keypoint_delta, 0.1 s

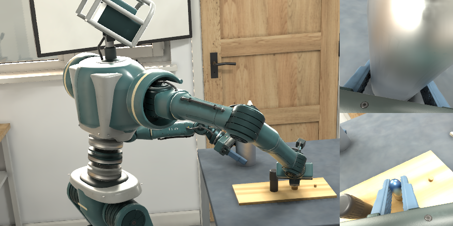R 370 769 1630, 19 59 79, 97 -1 -23, 16. L 245 795 1884, 78 49 -39, -45 0 -89, 74. Base. Camera 822, -2 30 95, 100 6 0

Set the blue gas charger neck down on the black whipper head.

R499491501507501498496501500 L500500500504499508496500491 B500500500
